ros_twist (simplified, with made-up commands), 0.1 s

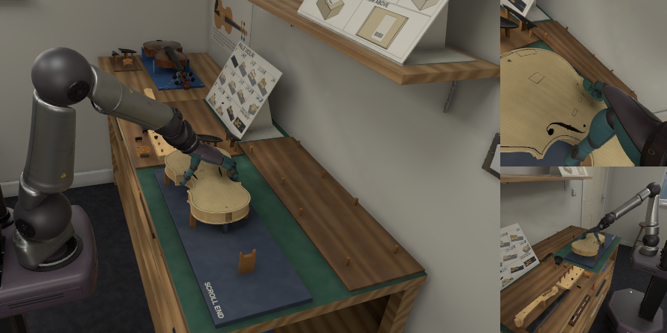R 482 136 94, 2 -1 -100, 100 3 2, 96, tips 15 -26 115, 21 123 113, 4 119 118, -12 120 114, -28 114 94. Base. Camera 149 -856 775, 36 78 -52, 92 -38 8

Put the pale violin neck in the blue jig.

twist: {linear: {x: 0.001, y: 0.004, z: 0.111}, angular: {x: 0.00, y: 0.00, z: 0.00}}
gripper: {position: 0.096}
thumb: {thumb_x: 0.000, thumb_y: 0.000, thumb_z: 0.000}
index: {index_x: 0.000, index_y: 0.000, index_z: 0.000}
middle: {middle_x: 0.000, middle_y: 0.000, middle_z: 0.000}
ring: {ring_x: 0.000, ring_y: 0.000, ring_z: 0.000}
little: {little_x: -0.001, little_y: -0.012, little_z: 0.010}
cmd_vel: {linear: {x: 0.000, y: 0.000}, angular: {z: 0.00}}
